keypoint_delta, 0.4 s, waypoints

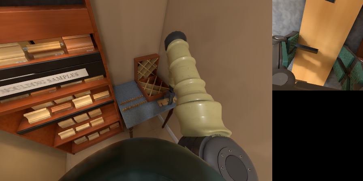R 371 856 646, 0 100 0, -29 0 96, 80. Base. Head -25 46. Camera 1689, 0 72 69, 100 0 0

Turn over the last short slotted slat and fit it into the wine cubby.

R500476500497499509504499490
